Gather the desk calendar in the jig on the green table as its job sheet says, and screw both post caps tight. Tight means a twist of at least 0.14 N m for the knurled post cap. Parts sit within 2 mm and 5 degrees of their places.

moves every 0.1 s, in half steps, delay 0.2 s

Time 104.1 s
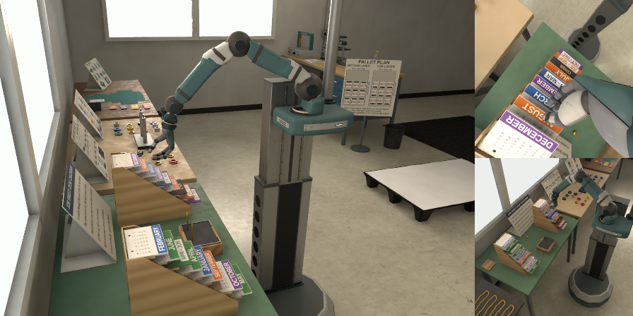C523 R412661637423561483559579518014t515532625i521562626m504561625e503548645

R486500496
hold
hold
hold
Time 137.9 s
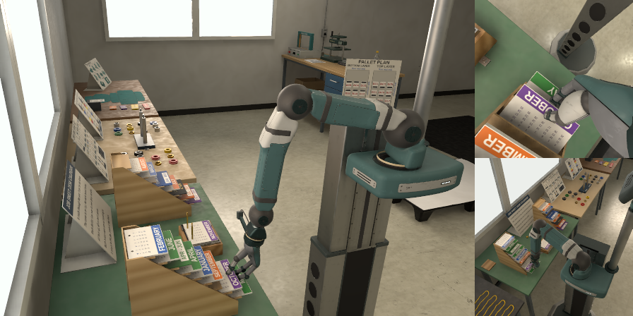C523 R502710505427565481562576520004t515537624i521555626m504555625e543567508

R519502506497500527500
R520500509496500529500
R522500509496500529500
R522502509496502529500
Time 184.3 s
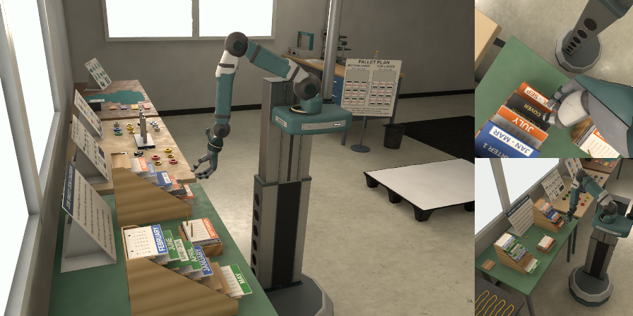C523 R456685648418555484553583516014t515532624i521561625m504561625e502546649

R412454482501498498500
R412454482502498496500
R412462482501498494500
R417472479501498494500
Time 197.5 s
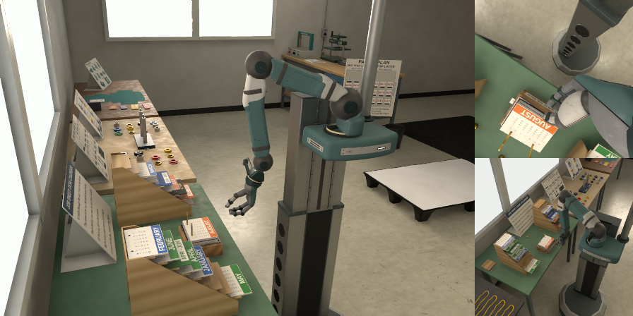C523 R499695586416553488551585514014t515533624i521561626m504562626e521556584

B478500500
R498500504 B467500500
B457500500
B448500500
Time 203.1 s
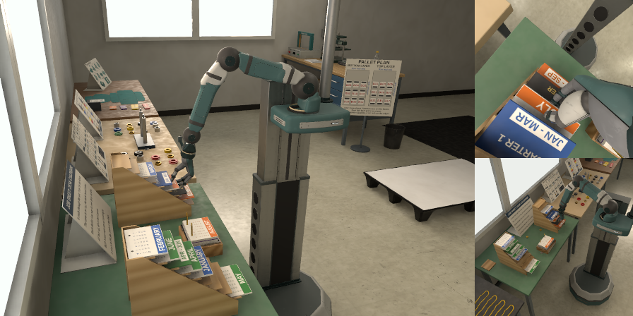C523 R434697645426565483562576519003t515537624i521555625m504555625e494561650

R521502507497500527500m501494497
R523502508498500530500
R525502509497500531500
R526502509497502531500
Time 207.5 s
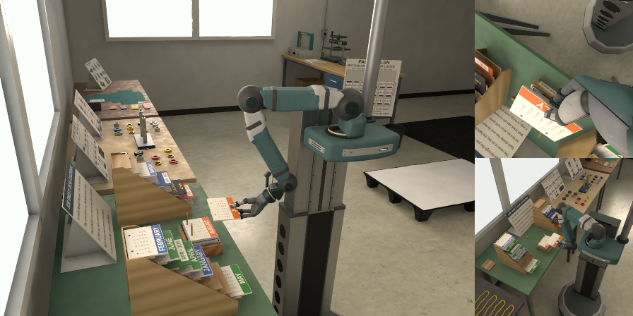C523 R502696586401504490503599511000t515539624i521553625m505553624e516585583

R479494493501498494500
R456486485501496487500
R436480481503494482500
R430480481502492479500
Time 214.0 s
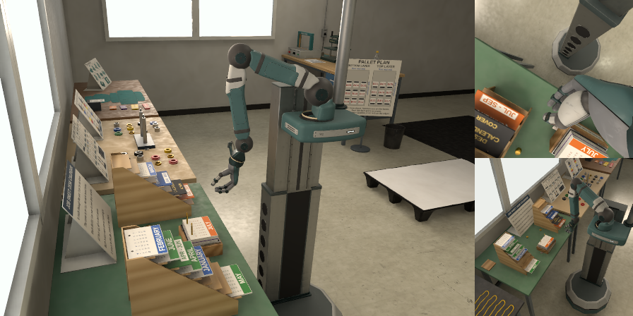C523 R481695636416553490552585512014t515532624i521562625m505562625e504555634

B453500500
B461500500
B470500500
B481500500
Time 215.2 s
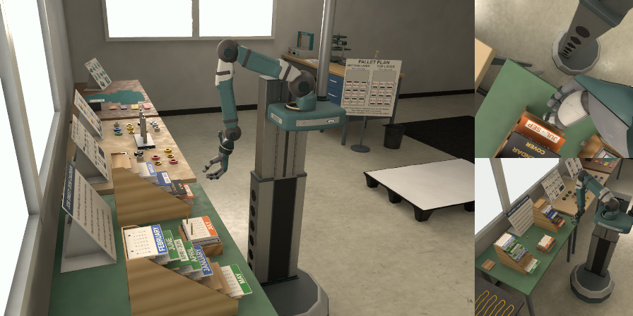C523 R470695667416553490552585512015t515532624i521562625m505562625e493555665

R466546453502488486500
R457534459502490486500
R454520469502492486500
R463510480502496490500
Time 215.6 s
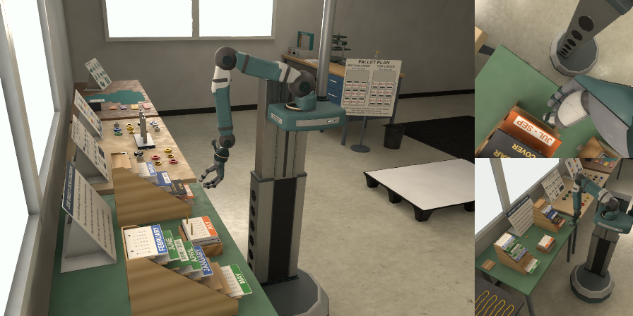C523 R465705658421559483557581517015t515532624i521562625m505562625e491563658

R476504490501498494500
R488502497
R496500498
hold
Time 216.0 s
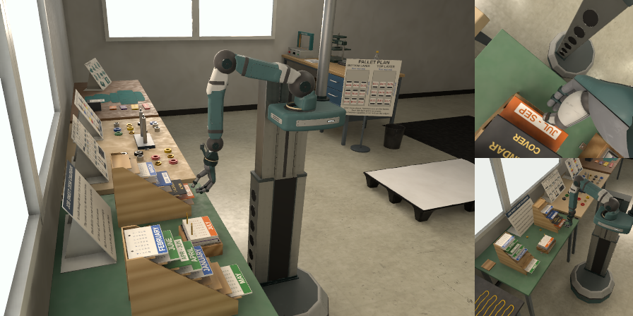C523 R458708653426565481562576520015t515532624i521562625m505562625e491565655

hold
hold
R490504498
R479506493501498498500
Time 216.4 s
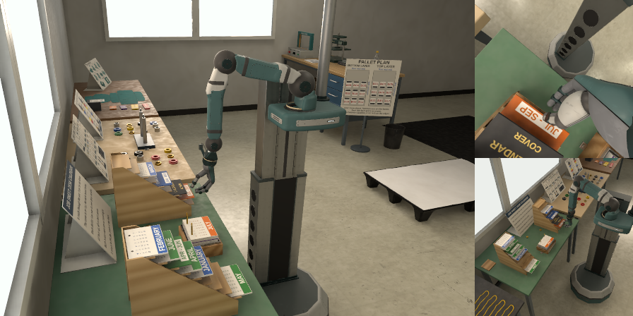C523 R457708653427565481562576520015t515532624i521562625m505562625e491565655

R476506490
R478504490
R479502493
R481500494
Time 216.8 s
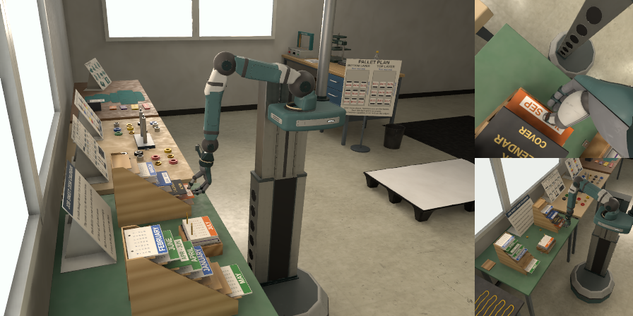C523 R453710652427566480563575521015t515532624i521562625m505562625e490566655

R489500495
hold
hold
hold
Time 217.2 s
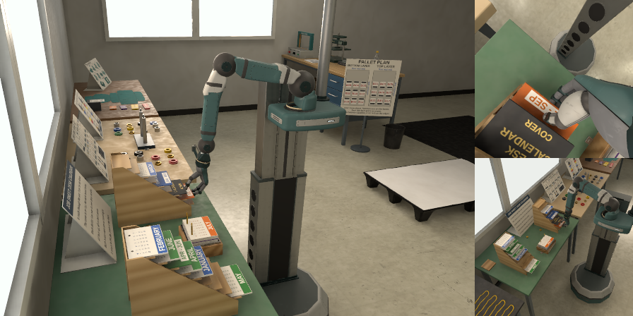C523 R450710650428566480563575521015t515532624i521562625m505562625e490568654

Rt500504500i500496500m500495500
hold
Rt500504500i500496500m500495500
Rt500504500i500496500m500495500
Rt500504500i500496500m500495500
Rt500499500i500501500
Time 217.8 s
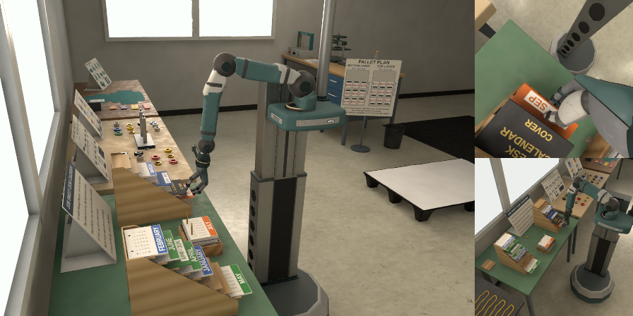C523 R450710650427566480563575521008t515535624i521559625m505558626e490568654

Rt501508497i500496498m500498498
Rt502516494i500491496m500496497
Rt502522491i499487495m500494496
Rt502519492
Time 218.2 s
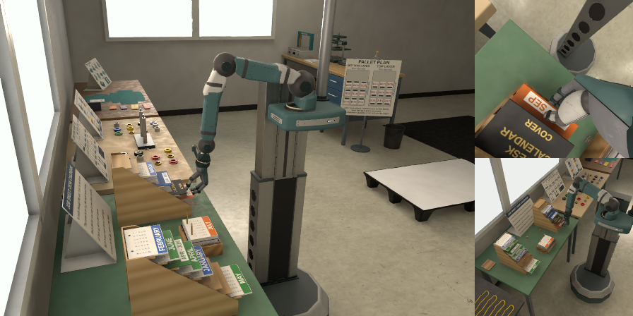C523 R450710650427566480563575521003t515537624i521556625m505555626e490568654

R504500502500500504500i499489496
R510500502498500514500t502518493m500493497
R515500505497500523500
R519502506497500527500
R521502507496500529500
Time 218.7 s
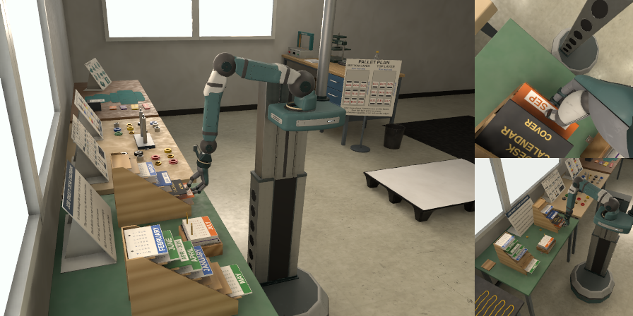C523 R450709651424562480558579520000t515540623i521555625m504554625e490568654

R523502508496500529500
R525502509496502529500
R525502509496502529500
R528502510496502529500
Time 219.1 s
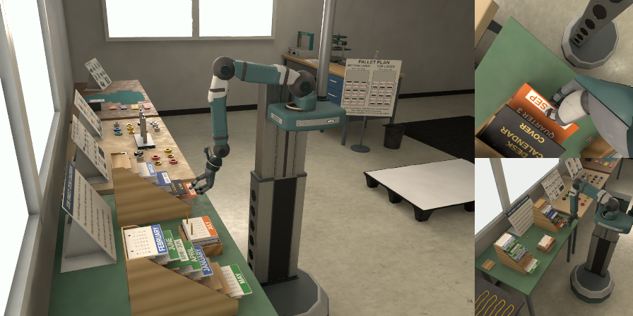C523 R454709652413544478541590518000t516541623i521554624m504553625e489572654

R536502512497502527500
R547500516496502524500
R558498521498504521500
R564484523498504519500
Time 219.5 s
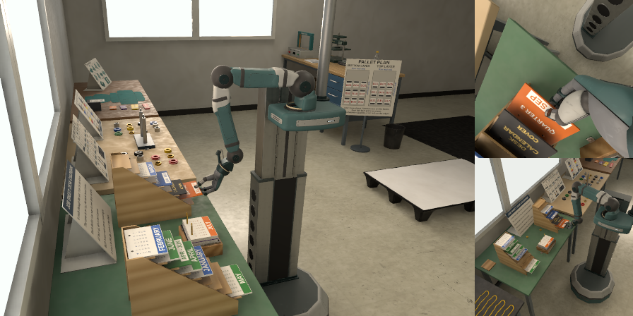C523 R461709654405524478521597515000t516541623i521554624m504553625e488582655

R565462522498504521500
R547448516498504519500
R518444508
R502458501
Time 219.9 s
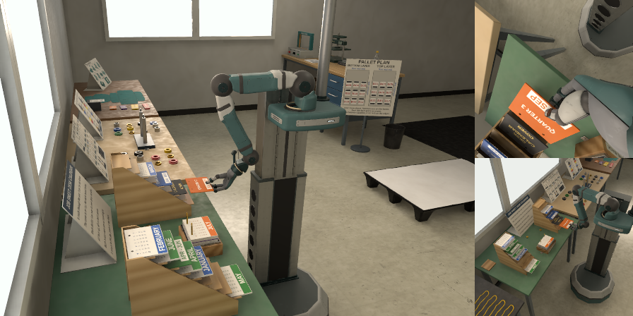C523 R474704659402510481507599512000t516541623i521554624m504553625e487590658

R496482498499500502500
R498496499t500517494i499489496m501494497
hold
hold
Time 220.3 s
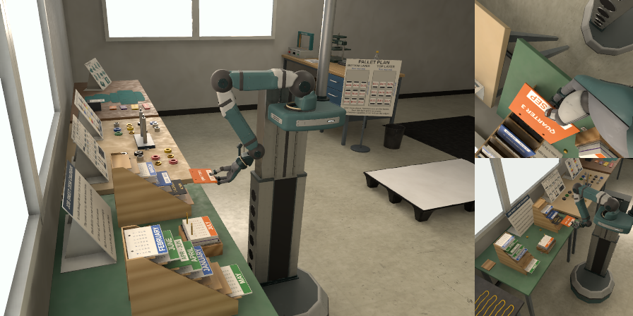C523 R476696660402505481503599512000t516541623i521554624m504553625e487585658

B502500500
B510500500
B522500500
B534500500
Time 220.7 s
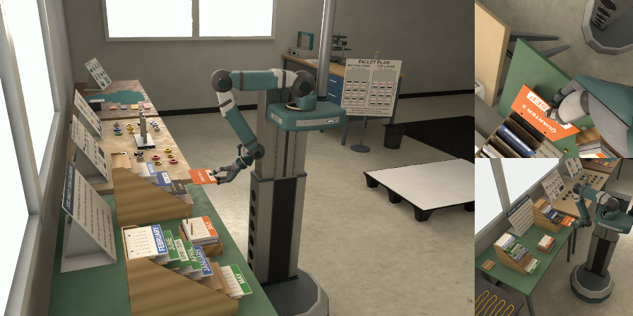C523 R476695660402505482503599512000t515540624i520553624m505553625e487585658

B543500501
B551500501
B558500500
B563500500
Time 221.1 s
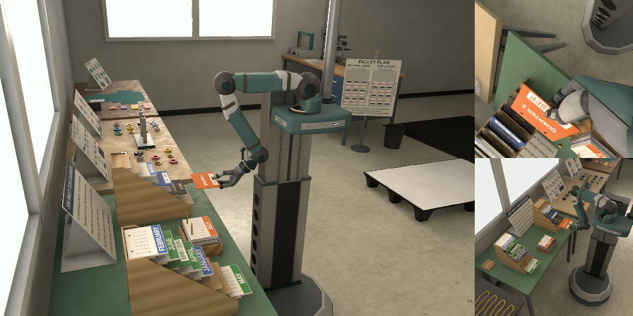C523 R481695647402505481503599512000t515540624i520553624m505553625e492585645

B565500501
B566500501
B564500500
B560500500
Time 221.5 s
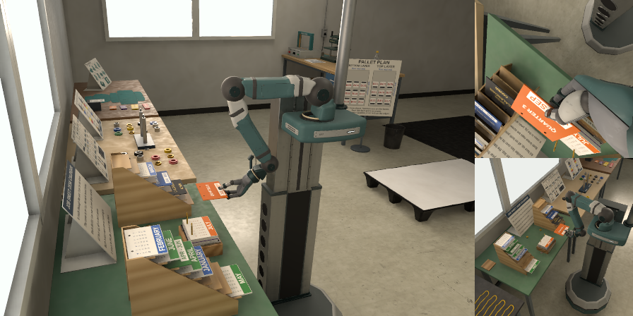C523 R489696625402505481503599512000t515540624i520553624m505553625e501585620

B554500500
B547500501
B537500501
B526500500
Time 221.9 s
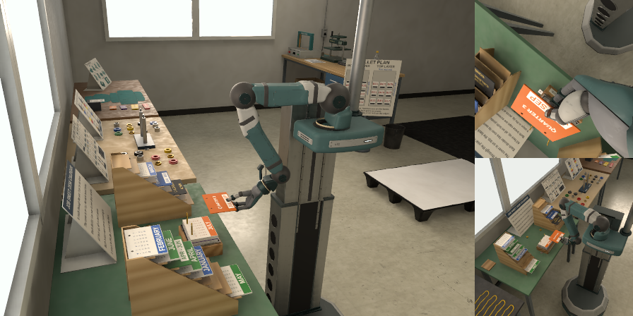C523 R499695596402505481503599512000t515540624i520553624m505553625e510585595

B515500500
hold
hold
hold
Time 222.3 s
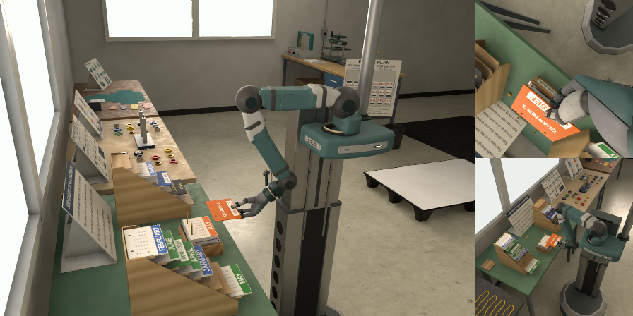C523 R503695584402505481503599512000t515540624i520553624m505553625e514585583

Rt500518492
hold
hold
hold
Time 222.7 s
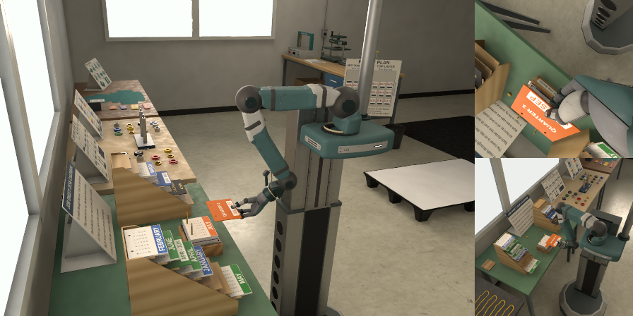C523 R503696585402505481503599512000t515540624i520553624m505553625e514585583

R477492497501498492500
R454484491503498484500
R437476485503498477500
R430474485504496476500
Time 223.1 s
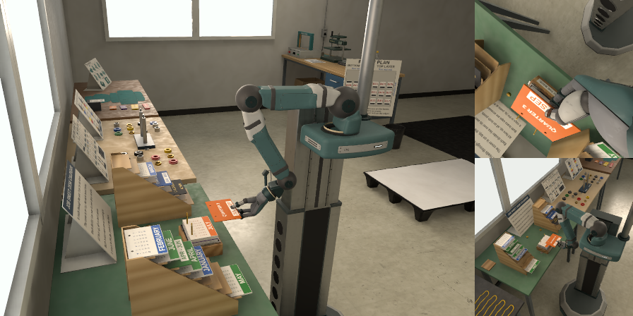C523 R502696585402506481504599512000t515540624i520553624m505553625e514583583

R432482485503496477500
R441492485504498482500
R454500486501498487500
R465504489501498492500
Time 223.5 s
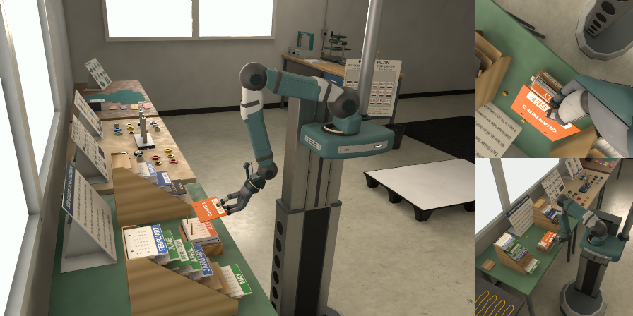C523 R487691581405524479521597515000t515540624i520553624m505553625e517564582

R483504495
hold
R500500500
Rm500495498
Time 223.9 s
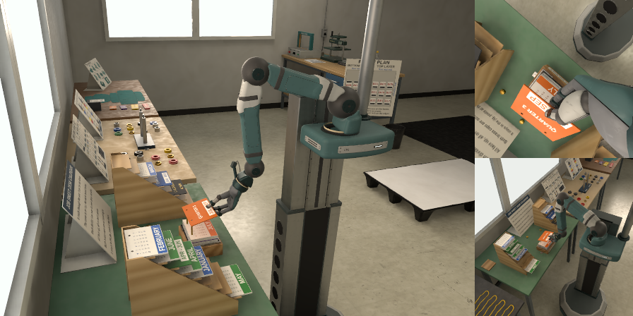C523 R479692579407530478527595517000t515540624i520553624m505553625e519561582

hold
hold
B502500500
B507500500
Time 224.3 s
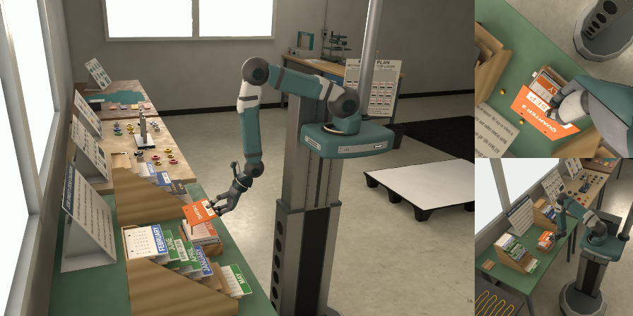C523 R479692579407530478527595517000t515540624i520553624m504553625e519561582

B510500500
hold
hold
hold
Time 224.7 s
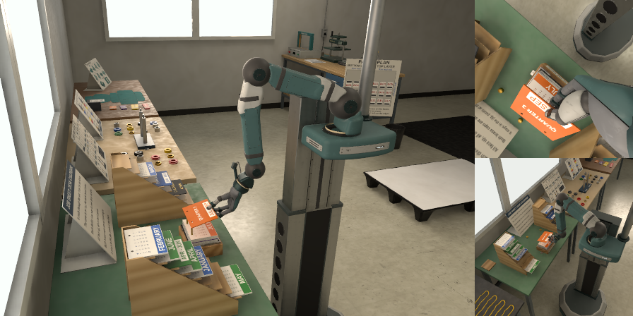C523 R480692576407530478527595517000t515540624i520553624m504553625e519561579

hold
hold
hold
hold
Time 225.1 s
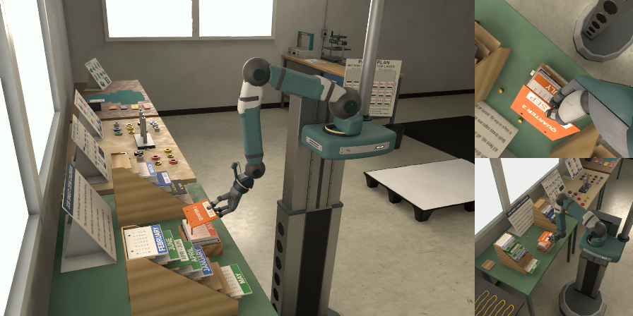C523 R480692577407530478527595516000t515540624i520553624m504553625e520561579

hold
R500502504500500504500
R499506508500502509500
R498508510498502510500
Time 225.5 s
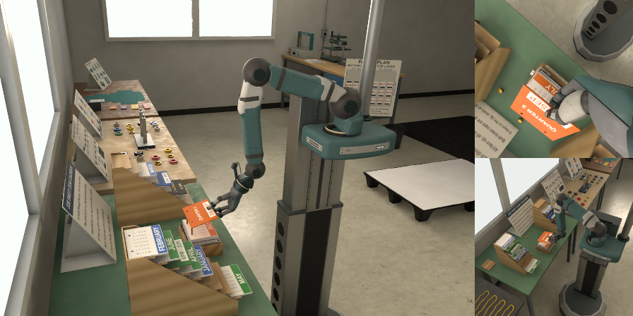C523 R480692577407530478526595516000t515540624i520553624m504553625e520561579

R498506510498502510500
R499504506499502506500
R501502503
hold
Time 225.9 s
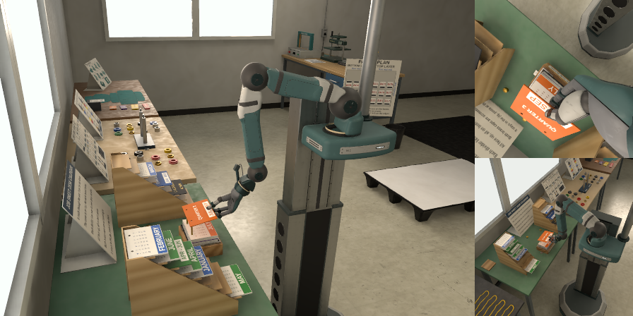C523 R480693579405523479520597516000t515540624i520553624m504553625e518565580

hold
R500506500
R500510500
R500514500502498501500
R502516501
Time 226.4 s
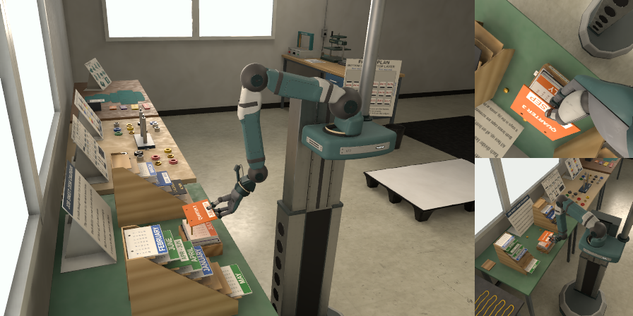C523 R480694579405523480520597515000t515540624i520553624m504553625e518566581

R502516501500500500500
R500514500
hold
R501502498
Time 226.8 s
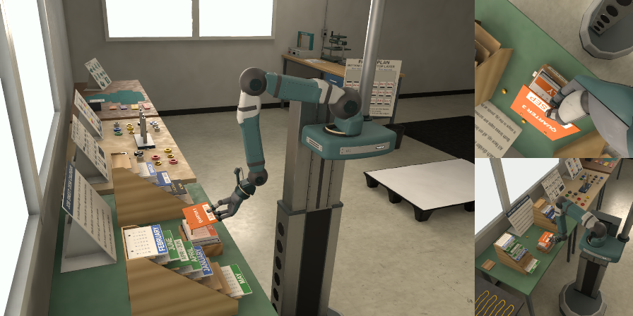C523 R480697579405523479519597516000t515540624i520553624m504553625e517570581

hold
R500500500
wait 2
R500502500501500498500t500513495i500493497m500496498
R500506500500500496500t500505498i500497499m500499499
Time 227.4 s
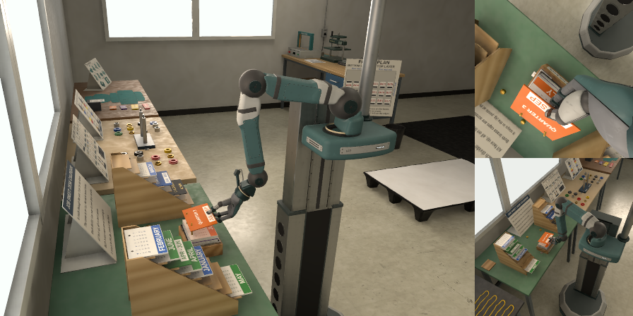C523 R480698579405523479519597516000t515540624i520553624m504553625e517571580

R500508500500500496500t500499500i500501500m500501500
R500508500500500496500t500497500i500503500m500503500
R498508499502500490500t500496500i500505500m500505500
R498508499502500486500t500494500i500507500m500507500
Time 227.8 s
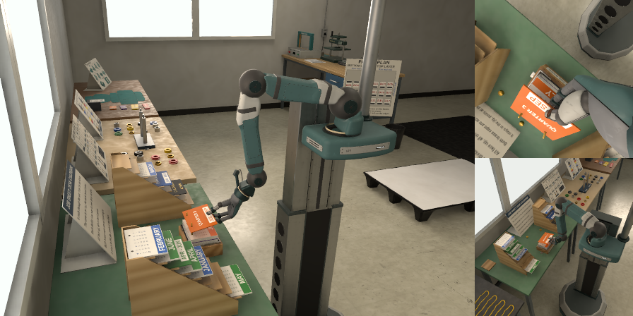C523 R480699579405525479521596516000t515539624i520554625m504553625e517571580

R497506501501500483500i501506500
R497506501502500481500
R498506499502500481500i501501500
R498504499501500483500
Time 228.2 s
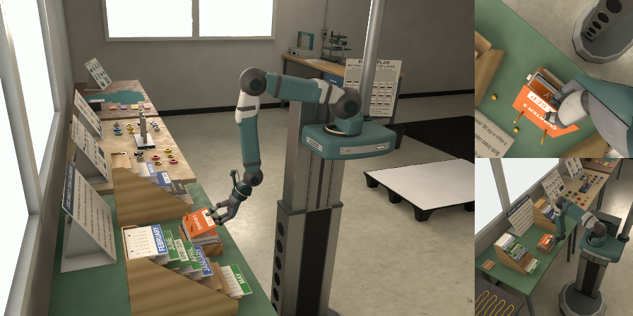C523 R479702579408534480531594517012t514533624i520561625m504561625e517569580

R498504499501500483500
R497506501501500483500
R503506503502500486500
R513506506501500487500i500500501
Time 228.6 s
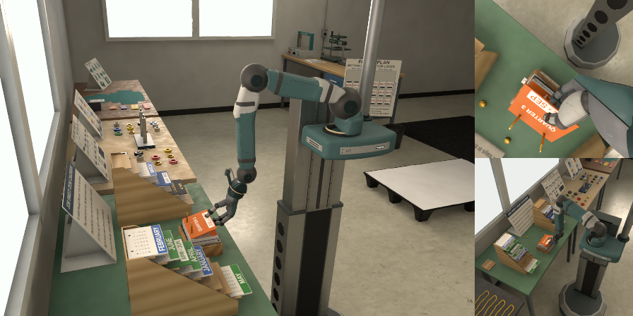C523 R479703579413546480543588518015t515532624i521562625m504562625e518566581

R523504508501502492500
R530500511500502496500
R547488517499506497500i500499500
R559476520498510499500
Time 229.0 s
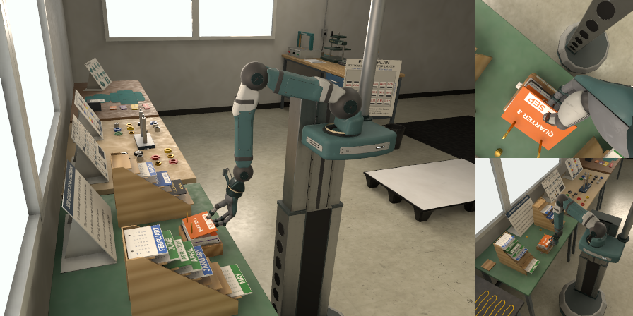C523 R482705580418554481551584519015t515532624i521563626m504562625e518565581

R561464520499508502500
R551460518499504502500
R536470514499504502500
R520482509
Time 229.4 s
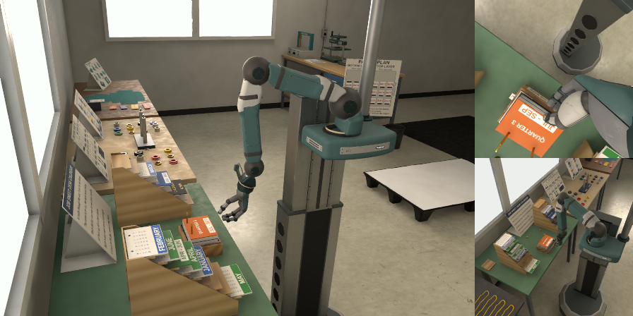C523 R492701583418554485552584516015t515532624i521562626m504562625e520559583

R509492504
hold
hold
hold
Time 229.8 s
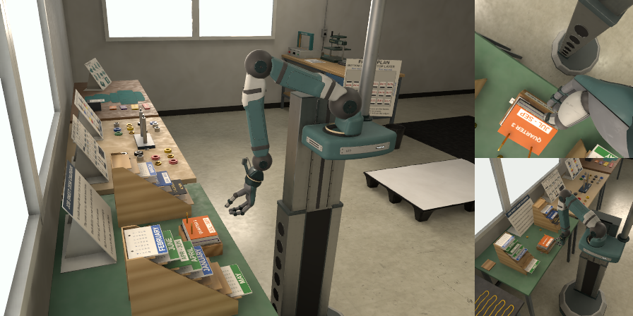C523 R499695586417553486552584514014t515532624i521562626m504562625e521555585

hold
B503500500
B510500500
B520500500
B531500500
B541500500
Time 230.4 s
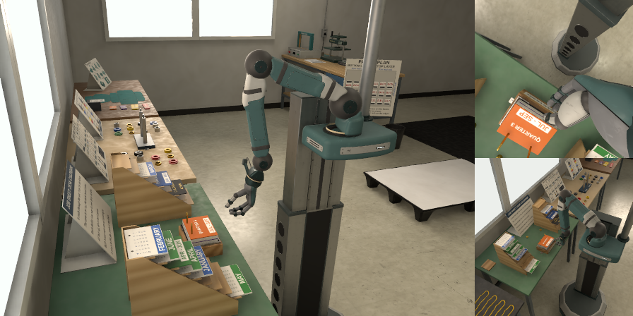C523 R499695585417554486552584514014t515532624i521562626m504562625e522555583

B550500500
B557500500
B561500500
B565500500
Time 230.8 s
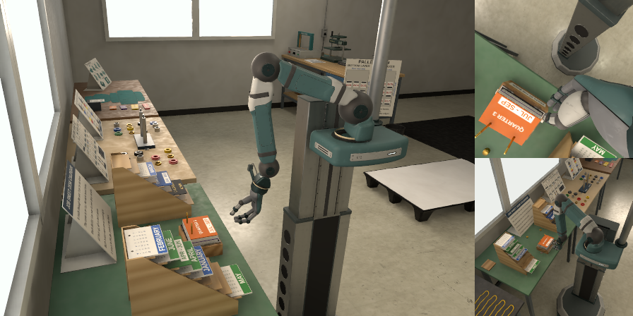C523 R505695568417554486552584514014t515532624i521562626m504562625e528555567

B566500500
B566500500
B564500500
B560500500
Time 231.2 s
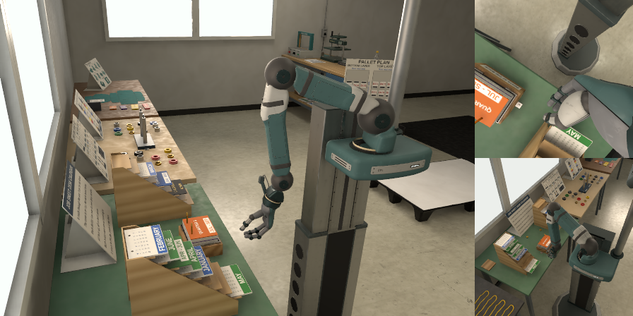C523 R515695542417553486552584514014t515532624i521562626m504562625e537555541

B553500500
B546500500
B538500500
B528500500
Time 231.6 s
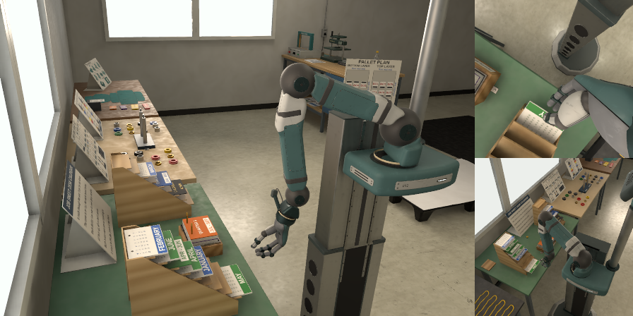C523 R524695517417553487552584514014t515532624i521562626m504562625e546555516

B516500500
B506500500
hold
hold
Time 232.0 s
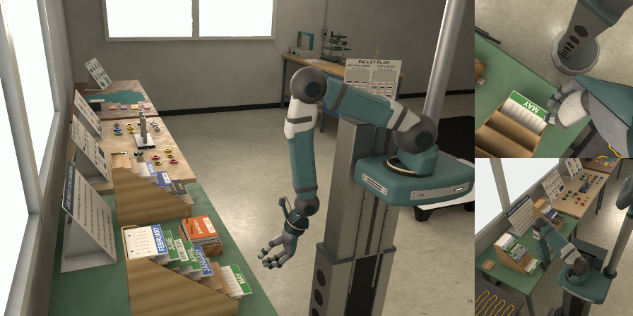C523 R528695505417553487552584515014t515532624i521562626m504562625e550555504

hold
R496498498
R476486496
R449472491501498498500
